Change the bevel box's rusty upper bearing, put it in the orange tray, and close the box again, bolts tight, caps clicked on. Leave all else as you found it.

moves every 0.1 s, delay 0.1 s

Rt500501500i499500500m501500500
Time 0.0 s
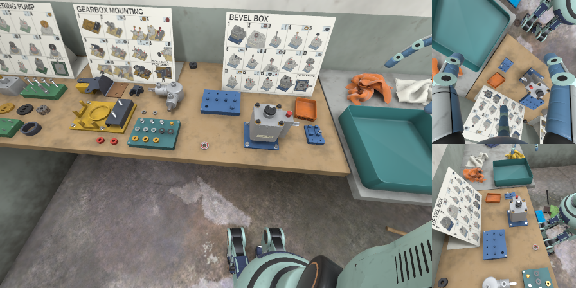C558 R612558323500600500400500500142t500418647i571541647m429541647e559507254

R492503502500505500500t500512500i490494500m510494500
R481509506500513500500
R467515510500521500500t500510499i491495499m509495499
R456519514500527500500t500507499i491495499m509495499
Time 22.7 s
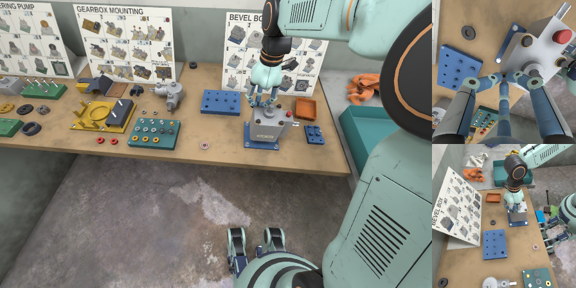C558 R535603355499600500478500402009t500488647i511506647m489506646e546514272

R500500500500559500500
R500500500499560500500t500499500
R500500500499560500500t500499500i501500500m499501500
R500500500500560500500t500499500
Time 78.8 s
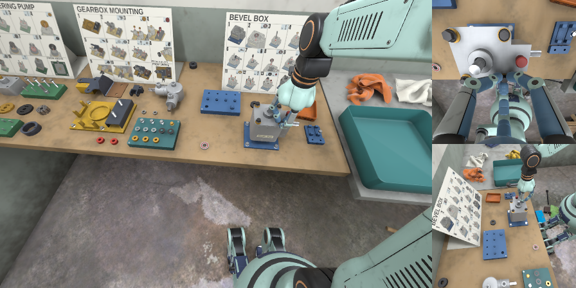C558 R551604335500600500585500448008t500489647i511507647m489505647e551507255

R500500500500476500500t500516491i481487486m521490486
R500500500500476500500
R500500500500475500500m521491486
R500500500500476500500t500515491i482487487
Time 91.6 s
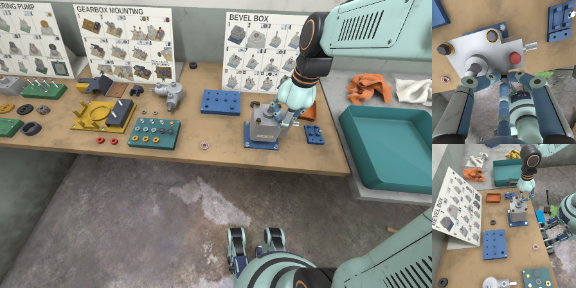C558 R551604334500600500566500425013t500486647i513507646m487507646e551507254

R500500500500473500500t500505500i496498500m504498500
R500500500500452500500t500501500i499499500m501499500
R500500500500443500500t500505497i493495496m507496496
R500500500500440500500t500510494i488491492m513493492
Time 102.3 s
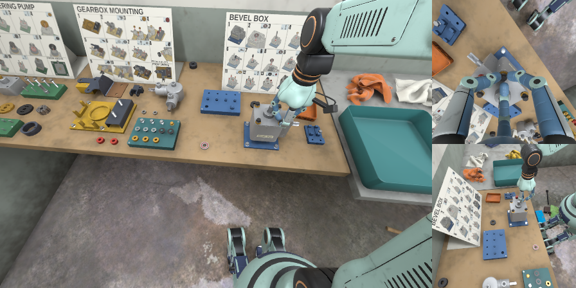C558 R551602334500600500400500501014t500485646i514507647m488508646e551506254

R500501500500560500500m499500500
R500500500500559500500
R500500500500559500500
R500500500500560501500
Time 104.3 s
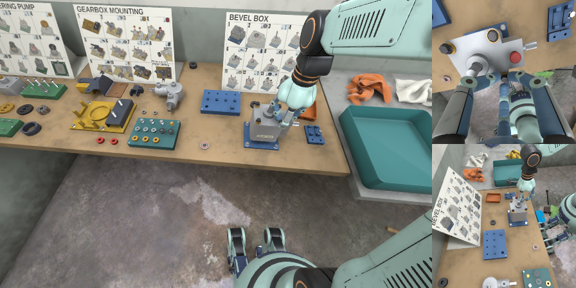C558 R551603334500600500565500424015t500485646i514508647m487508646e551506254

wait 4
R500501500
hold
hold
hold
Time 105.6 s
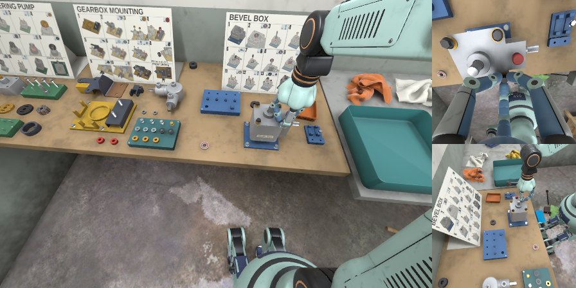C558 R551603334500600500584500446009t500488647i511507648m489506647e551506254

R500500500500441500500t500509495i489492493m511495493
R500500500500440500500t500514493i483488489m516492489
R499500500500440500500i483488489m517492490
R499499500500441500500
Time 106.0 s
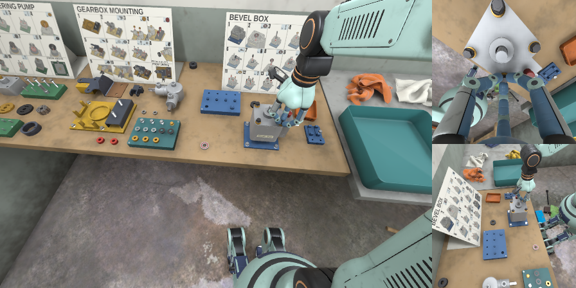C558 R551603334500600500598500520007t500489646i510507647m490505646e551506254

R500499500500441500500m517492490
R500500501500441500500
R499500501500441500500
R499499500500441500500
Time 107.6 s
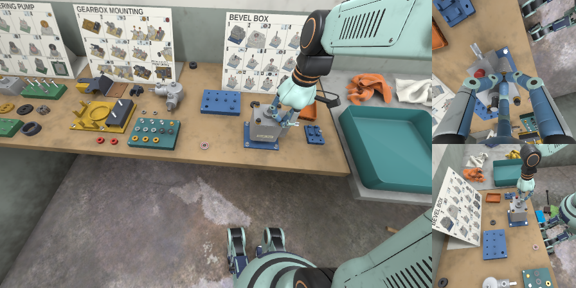C558 R551603335500600500427500432006t500489646i511505647m491506646e551506254

R500497500500445501500i483491490m514492491
R500498500500465500500
hold
R500500500500498500500t500511494i485492491m511493493
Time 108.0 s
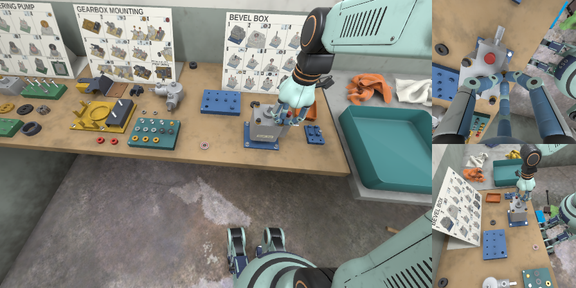C558 R551602335500600500482500402006t500489646i511505647m492506646e551506254

Rt500509495i487494493m509494495
hold
hold
Rt500507497i490495495m507495496
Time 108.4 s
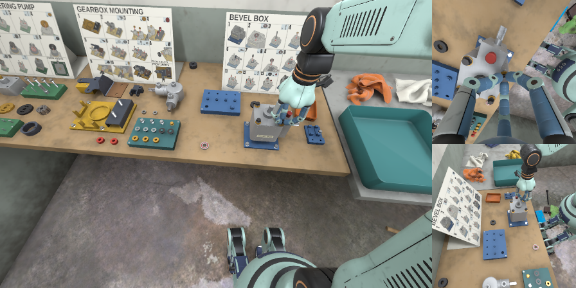C558 R551602335500600500482500402007t500489646i511505647m491506646e551506254

R500501500500503500500t500502499i497498499m503498499
R500498500500515500500t500499500i501500500m499501500
R500494500500530500500t500497500i503501500m498502500
R500491500500543500500t500497499i503501499m497502499
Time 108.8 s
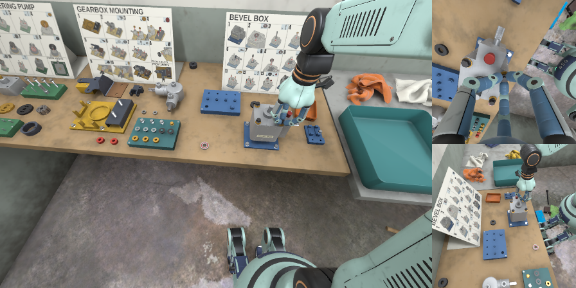C558 R551602335500600500467500406010t500487647i513506648m490507647e551506253

R500490501500552500500t500498500
R500490502500556500500i501501500
R500491504500557500500i500501500
R501494507500557500500t500499500i499501500m499500501
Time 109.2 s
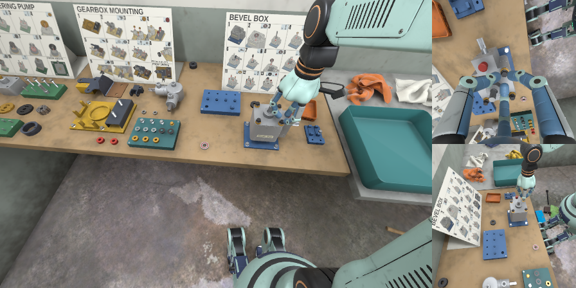C558 R551597335500600500410500456015t500485647i515507647m487508646e551506253

R501496510500557500500
R501498511500557500500
R501499513500557500500
R501500516500557501500
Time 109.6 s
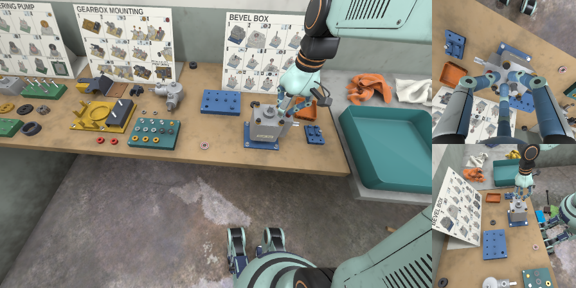C558 R552596340500600500408500540016t500484646i514508647m486508647e551507257

R502500517500556501500
R502500517500558500500
R502500516500557500500
R501501515500557500500
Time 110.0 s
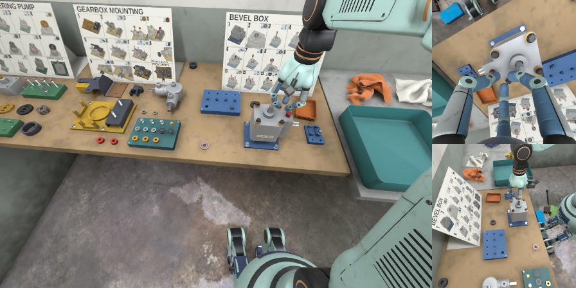C558 R552596347500600500469500595016t500484646i514508647m486508647e551510263

R501502512500557500500
R501504509500557500500
R501506507500557500500
R501508505501557500500
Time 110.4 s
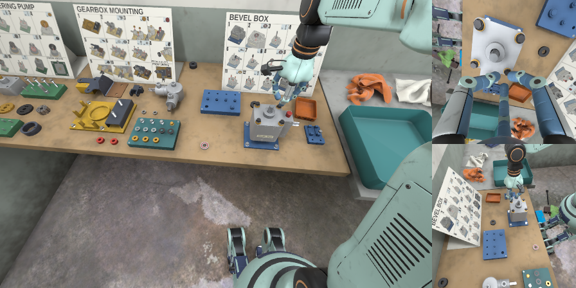C558 R553597352500600499552501586016t500484646i514508647m486508647e551512268

R500510503501557500500
R500510502500557500500
R500510501500557500500
R500508500500556500500
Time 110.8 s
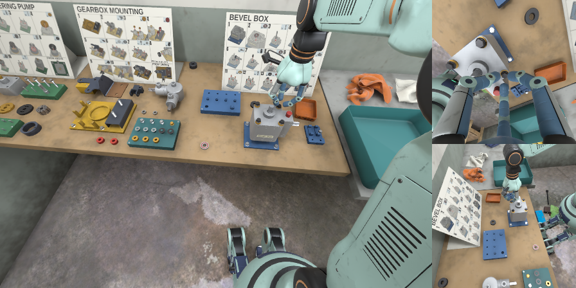C558 R553601353500600500599500517016t500484646i514508647m486508647e551513270

R500506500500555500500
R500505500500548500500
R500505500500536500500
R500503500500520500500
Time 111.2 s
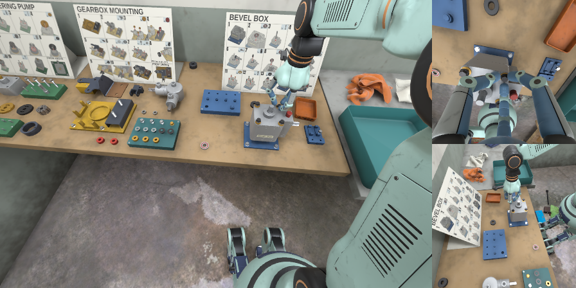C558 R553604353500600500584500446016t500484646i514508647m486508647e551513270

hold
hold
hold
R500500500500499500500t500505500i495497500m505497500
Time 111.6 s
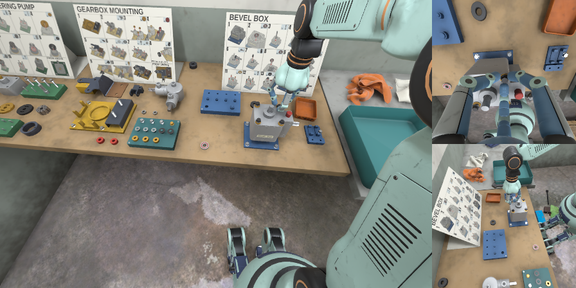C558 R553604353500600500577500436016t500484646i514508647m486508647e551513271

R500500499500498500500
R500500500500498500500t500505500i495497500m505497500
R500500500500496500500t500501500i497499499m501499499
R500501500500488500500t500507496i489494493m510494494
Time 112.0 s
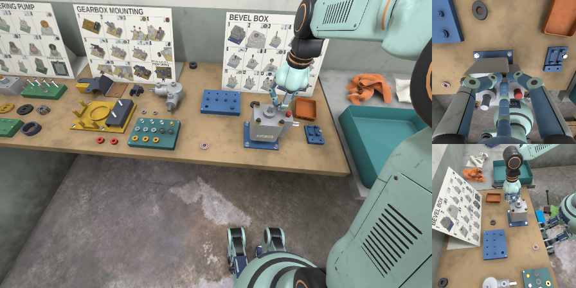C558 R553604353500600500580500440009t500488647i512507648m489506648e551513270

R500501500500480500500t500513492i481489487m518489487
R500500500500477500500t500516491i478487485m521488485
R500500500500476500500t500512493i483489488m518492489
R500500500500476500500i484488489
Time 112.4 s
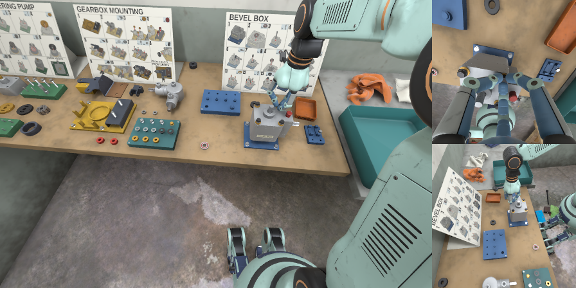C558 R553604353500600500595500468006t500489646i509507646m489504646e551513270

R500500500500475500500i485488489m519493489
R500500500501475500500
R499500500501478500500
R499500500500487500500
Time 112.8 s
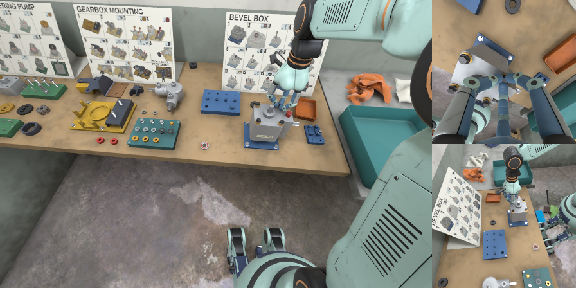C558 R553604353500600500600500500006t500489646i509506646m490505646e551513270

hold
R500500500500499500500i485488489m519493489
Rt500513493i484487488m520492488
Rt500512494i485488489m519493489
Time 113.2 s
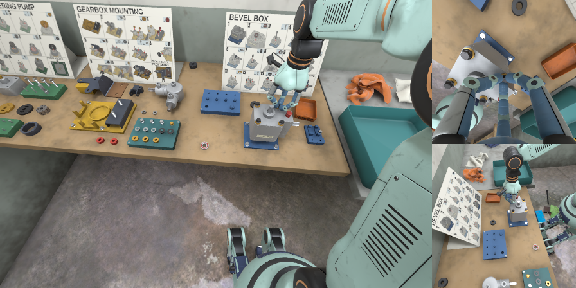C558 R553604353500600500600500508006t500489646i510506646m490505646e551513270

hold
R500500500500499501500i485489490m518493490
R500499500500480501500t500508496i490492493m513496493
R500499500500457500500
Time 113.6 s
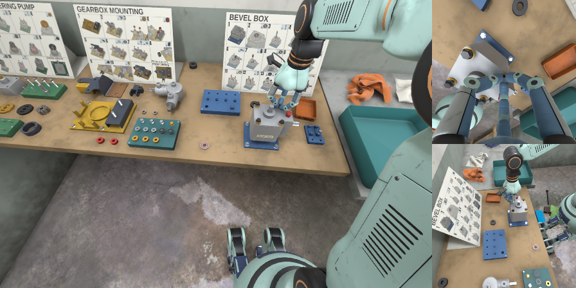C558 R553604353499600500598501520007t500489646i511506647m491506646e551513270

R499500501500444499500i488491493m513495493
R499500501500441500500t500510495i486490492m515494492
R499499501500441500500t500511494i484489490m516492490
R499500500500440500500m517492490
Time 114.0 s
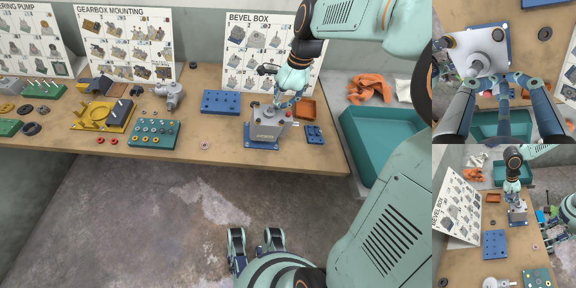C558 R553604353500600500549500587006t500489646i511505647m491506646e551513270

R499500500500440500500t500512494
R499499500500441500500
R499500500500441500500
R499500500500441500500
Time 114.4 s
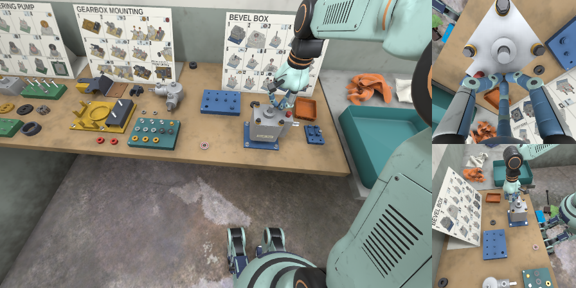C558 R553604353500600500463500593006t500489646i510505647m490506646e551513270

R499500500500442500500
R499500500500440500500
R499500500500440500500
R499500499500442500500
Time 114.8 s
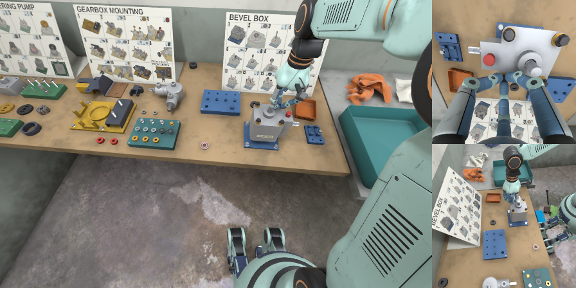C558 R553604353500600500405500530006t500489646i511505647m491505646e551513270

R499500499500442500500
R499500499500441500500
R499500499500440499500
R500500499500441499500
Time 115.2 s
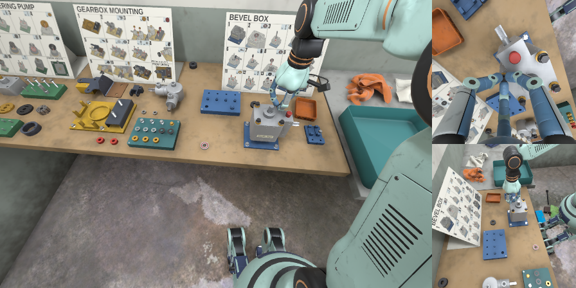C558 R553604353500600500416500445006t500489646i511505647m491505646e551513270

R500500499500441500500
R500500499500442500500
R500500499500461500500i484491490
R500500500500484500500
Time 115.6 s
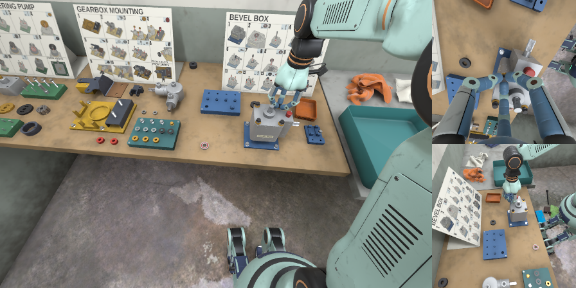C558 R553604353500600500478500402006t500489646i511505647m491505646e551513270

hold
Rt500509495i488493493m512495493
Rt500507496i490494495m510496495
R500499500500502500500t500503499i496498498m504498498
R500498500500505500500t500499500i501500500m499500500
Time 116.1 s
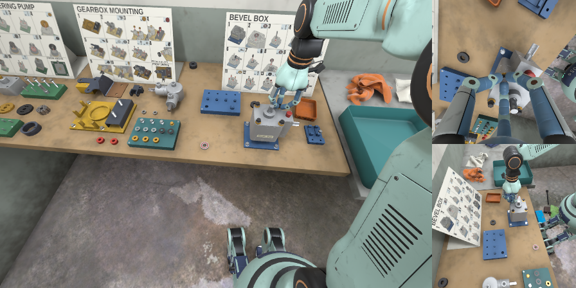C558 R553604353500600500481500402007t500488646i511505647m491506646e551513270

R500498500500523500500t500498500i502501500m498501500
R500498499500545500500t500497499i502501499m498501499
R500498499500556500500
R500499500500558500500t500499500m499501500
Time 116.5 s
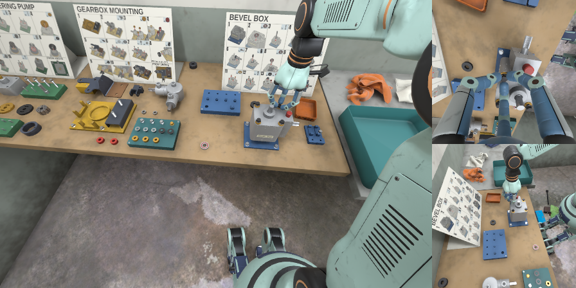C558 R553603353500600500439500421012t500485646i513506647m488507646e551513270

R500500501500559500500i501501500m498501500
R500500500500560500500
R500500500500560500500i500501500
R500500500500560501500
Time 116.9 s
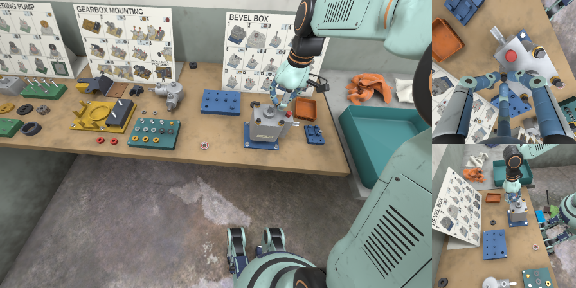C558 R553603353500600500400500497015t500485646i514507646m487508646e551513270

R500500500500560501500
R500500500499559500500
R500500500499560500500
R500500500500560500500t500499500
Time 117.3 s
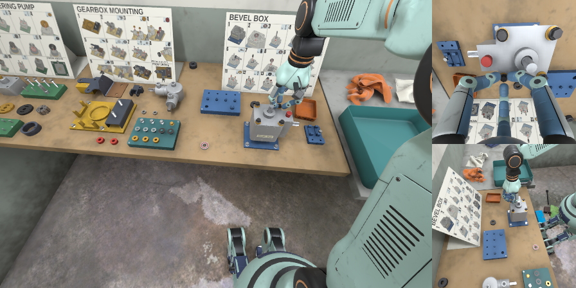C558 R553603353500600500435500576015t500485646i514507646m486508646e551513270

R500500500500560500500
R500500500500559500500
R500500500500560500500
R500500500500560500500
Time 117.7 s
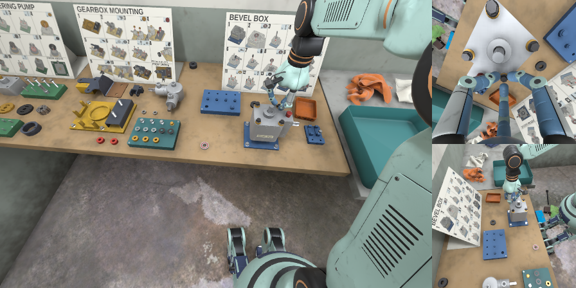C558 R553603353500600500520500598016t500484646i514507646m486508646e551513270

R500500500500558500500
R500500500500559500500
R500500500500560500500
R500500500500559500500
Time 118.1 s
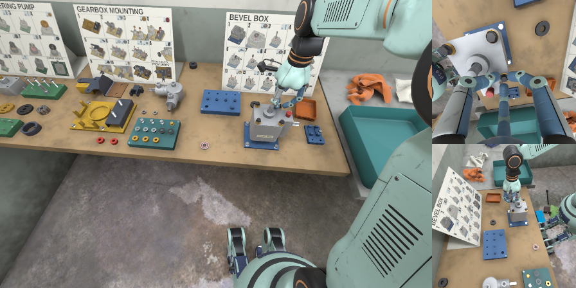C558 R553603353500600500588500547016t500484646i514507646m486508646e551513270

R500500500500559500500
R500500500500559500500
R500502500500559500500
R500503500500559500500
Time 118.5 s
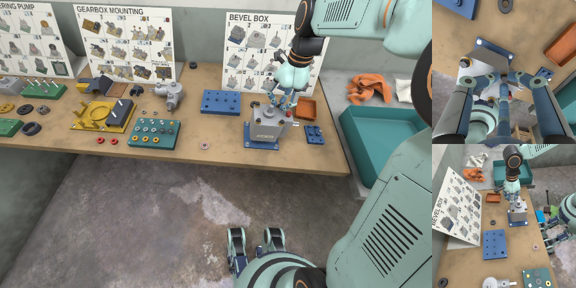C558 R553603353500600500592500460016t500484646i514507646m486508646e551513270

R500502500500539500500
R500501500500516500500
hold
hold
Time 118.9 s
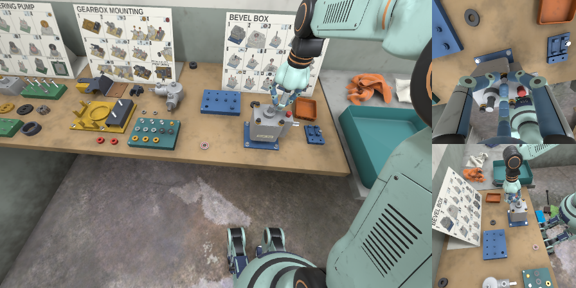C558 R553604353500600500564500423016t500484646i514507646m486508646e551513270

R500500500500498500500t500503500i497499500m502499500
R500500500500492500500t500504500i496498500m503498500
R500500500501473500500t500504500i496498500m503498500
R500500500501452500500t500504500i500501500m504498500
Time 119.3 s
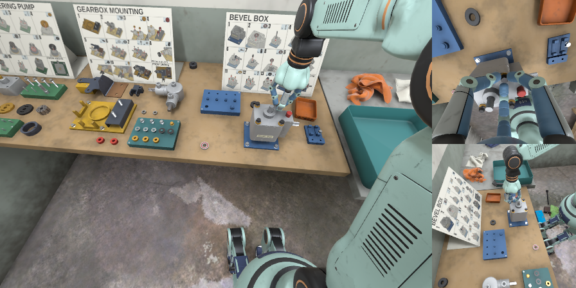C558 R553604353500600500571500430011t500487646i512507647m488507646e551513270

R500500500500442500500t500502500m500501500
R500500500500441500500t500504498i493495496m506497497
R500500500500441500500t500508495i486490492m512494493
R500500500500441500500t500512493i483488489m517491489
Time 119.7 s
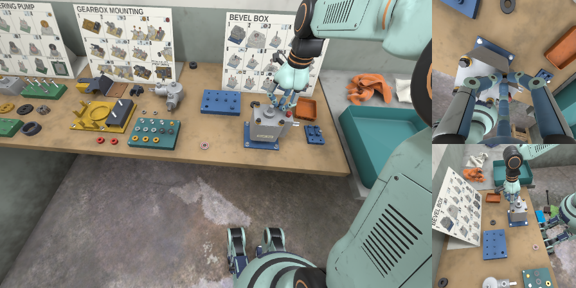C558 R553604353500600500600500497009t500488647i511508647m488506647e551513270

R500500500500441500500i484490490m516492490
R500499500500440500500
R500499500501440500500
R500499500501441500500
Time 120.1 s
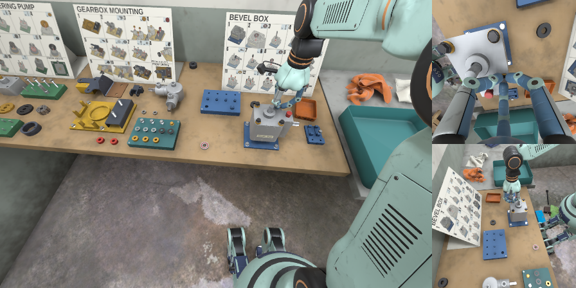C558 R553604353500600500557500582007t500489646i510506646m489505646e551513270

R500499500500440500500i485491491
R499499500500441500500
R499499500500440500500
R499499500500441500500
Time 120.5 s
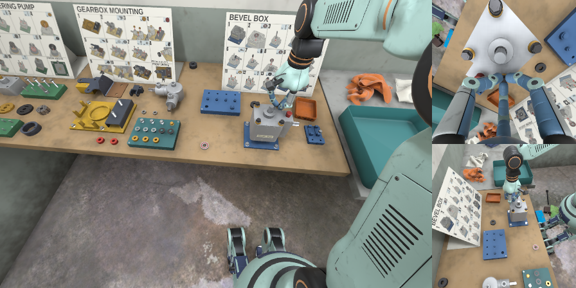C558 R553604353499600500472500596007t500489646i509506646m489505646e551513270

R499499500500440499500
R499499500500440500500
R499499500500440500500
R499500500500441500500i486491491m517494490
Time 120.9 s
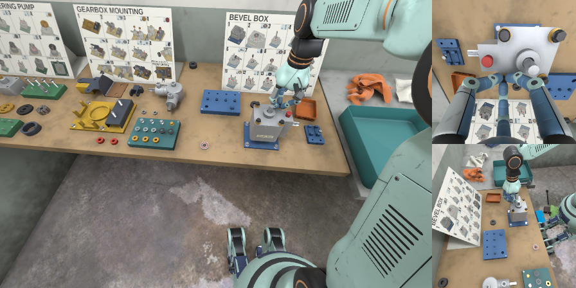C558 R553604353500600500407500538007t500489646i509506646m489505646e551513270

R499499500500440500500
R499499500500440500500
R499500500501440500500
R499500499501441500500
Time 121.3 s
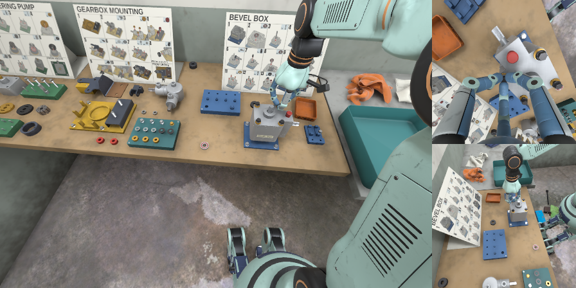C558 R553604353500600500412500452006t500489646i510505646m490505645e551513270

R499499499500440500500m515493491
R499499500500445500500
R499500500500466500500
R500500499500487500500
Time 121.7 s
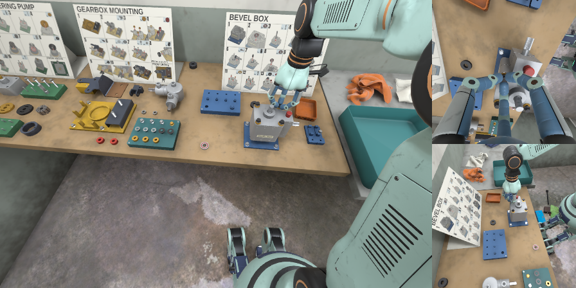C558 R553604353500600500476500403006t500489646i511505646m491506645e551513270

hold
hold
R499498500500502500500t500509496i488494494m511494494
R499498500500508500500t500503499i496498498m504498498
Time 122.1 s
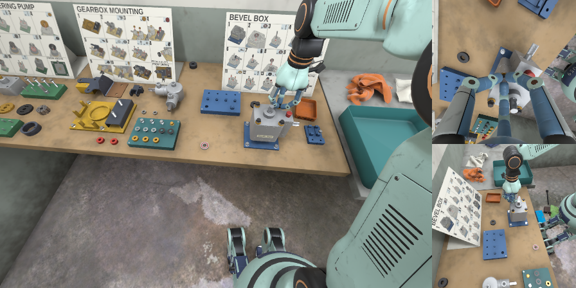C558 R553604353500600500480500402007t500489646i511505646m491506645e551513270

R500497499500527500500t500499500i501500500m499501500
R500497499500548500500t500498500i502501500m498501500
R500498500500557500500
R500500500500559500500
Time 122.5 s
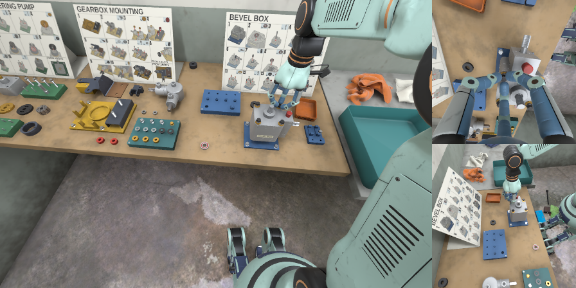C558 R553603353500600500435500424011t500486647i513505647m489507646e551513270

R500500500500559500500t500500499
R500500500500559500500
R500500500500559500500i500501500
R500500500500560501500t500499501m498501501
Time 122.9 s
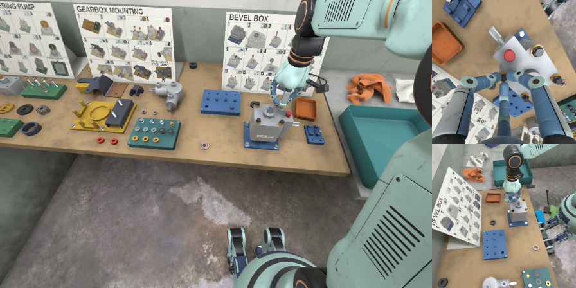C558 R553603353500600500400500502012t500486646i513506647m489507646e551513270

R500500500500560501500i500501500
R500500500499560500500
R500500500499559500500i501501500m499500500
R500500500500559500500t500499500
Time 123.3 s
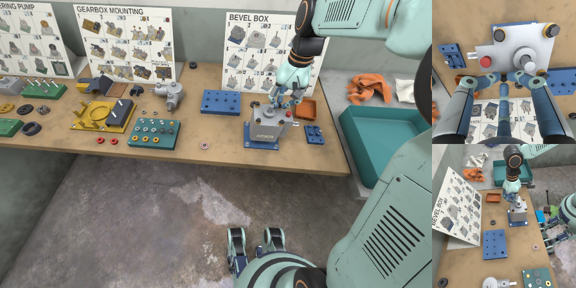C558 R553603353500600500440500580014t500485647i513507647m487508647e551513270

R500500500500559500500
R500500500500558500500
R500500500500560500500
R500500500500559500500
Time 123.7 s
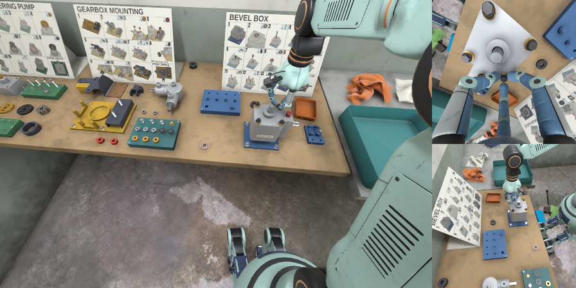C558 R553603353500600500524500597015t500484647i514507647m487507646e551513270

R500500500500559501500
R500500500500559500500
R500500500500560500500
R500500500500559500500
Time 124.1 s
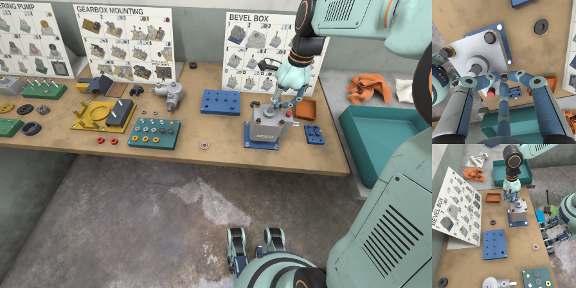C558 R553603353500600500591500542015t500484647i514507647m487508646e551513270

R500500500500559500500
R500501500500559500500
R500502500500560500500
R500503500500555500500
